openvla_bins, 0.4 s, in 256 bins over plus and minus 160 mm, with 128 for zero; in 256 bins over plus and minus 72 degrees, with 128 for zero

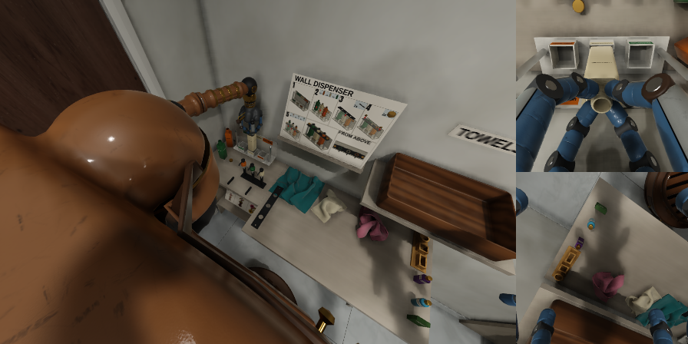R 642 347 337, 0 60 80, -70 -57 42, 195, tips 0 -110 179, 109 0 179, 0 109 179, -109 0 179. L -40 -254 1071, 1 59 81, -98 17 -11, 17, tips 0 18 178, 19 0 178, 0 -19 178, -18 0 177. Base. Head 45 53. Camera 947, 0 -59 -80

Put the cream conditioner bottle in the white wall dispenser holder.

127 128 127 128 128 128 255 128 128 128 128 128 128 128 128 128 128 128 128 129 136 142 128 128 128 3 128 128 128 128 128 128 128 128 128 128 128 128 128 128 128 128 128
